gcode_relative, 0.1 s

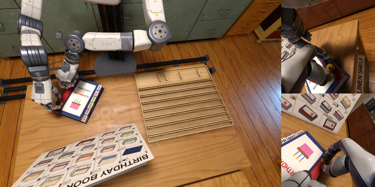R 656 -85 68, 1 0 -100, 100 6 1, 17, tips 14 30 124, 24 63 126, 6 61 125, -10 43 55, -22 42 51. L 539 -58 67, 0 0 -100, -83 56 0, 30, tips 15 -24 124, 24 -69 125, 6 -69 125, -10 -40 66, -21 -39 59. Base. Camera 815 269 656, -40 3 -92, -11 99 8

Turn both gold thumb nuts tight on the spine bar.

T1 G91 G1 X0.3 Y0.3 Z-0.2 A0.0 B0.0 C0.0 S2.3
T1 M100 (thumb) -1.0 -4.6 1.2
T1 M100 (index) 0.7 2.9 0.8
T1 M100 (middle) 0.0 1.6 0.2
T2 G91 G1 X0.0 Y0.0 Z0.0 A0.0 B0.0 C0.0 S20.9
T2 M100 (thumb) 0.0 -5.6 0.0
T2 M100 (index) 0.0 5.7 0.0
T2 M100 (middle) 0.0 2.5 0.0
